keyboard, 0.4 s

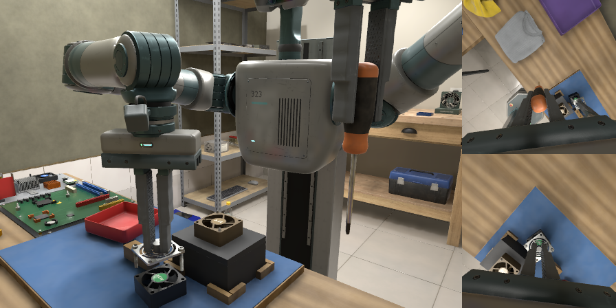R -108 239 455, 0 100 0, -100 0 10, 13. L 143 37 380, 0 100 0, -92 0 -39, 29. Base. Camera 340, 0 23 97, 100 0 0

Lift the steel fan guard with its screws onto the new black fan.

R> f5 s1 x12 L> x29
